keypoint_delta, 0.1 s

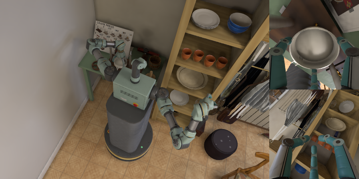R 591 1202 710, 59 56 59, -76 11 65, 30, tips 0 -23 147, 20 11 147, -20 11 147. L -48 1640 1414, -1 100 0, 52 0 85, 132, tips 0 75 147, 64 -36 148, -64 -36 148. Base. Camera 1713, 5 84 55, 100 -6 0

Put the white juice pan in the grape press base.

R500500500503500497496500503t500500500i500501500m500501500 L500507500491500488507501513t500487502i482510503m518510503 B500500500
